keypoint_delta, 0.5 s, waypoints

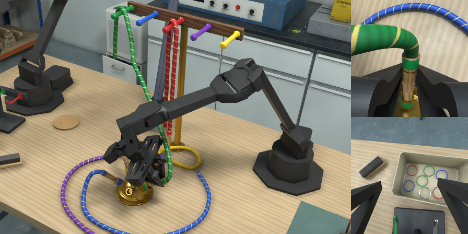R -590 666 1148, -5 84 -54, -96 11 26, 66. L -1 782 874, 45 89 6, -31 22 -92, 11. Camera 862, 3 55 84, 100 -5 0

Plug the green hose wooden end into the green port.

R500500500500500500500500500 L499500500502499509496504490
